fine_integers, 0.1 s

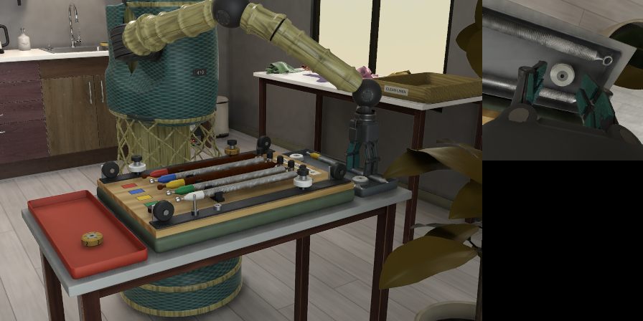R 898 121 59, 0 -1 -100, 99 -11 0, 64. Base. Camera 1875 -1136 556, -75 60 -29, 62 78 -1
89830,12075,5866,23362,20961,-139,6432,0,0,0

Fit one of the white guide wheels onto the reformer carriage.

89842,12038,3644,23355,20948,-135,6432,0,0,-2
